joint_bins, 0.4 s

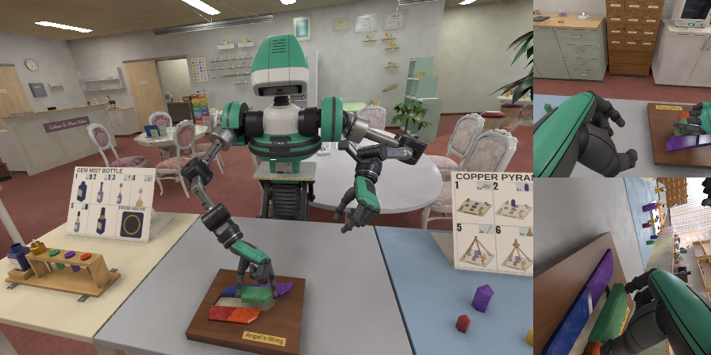R joints 60 21 -64 68 82 -47 -82, 613 14 68, 55 10 -83, -18 98 0, 56, tips 15 -1 126, 15 94 127, 6 45 62, -10 42 56, -22 41 51. L joints 15 69 -12 127 54 -56 76, 487 224 213, 21 -57 -80, -94 -35 0, 23, tips 15 -21 124, 15 -73 125, 7 -44 74, -10 -40 66, -21 -39 60. Torso joints 325. Base. Camera 1053 173 579, -90 -23 -38, -22 97 -7

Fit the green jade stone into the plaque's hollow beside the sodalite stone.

127 123 132 117 138 125 117 107 128 128 128 128 128 128 128 128 128 128 128 128 128 128 128 128 128 128 128 128 128 128 61 128 128 128 128 128 128 128 128 128 128 128 128 128 128 128 128 128 128 128
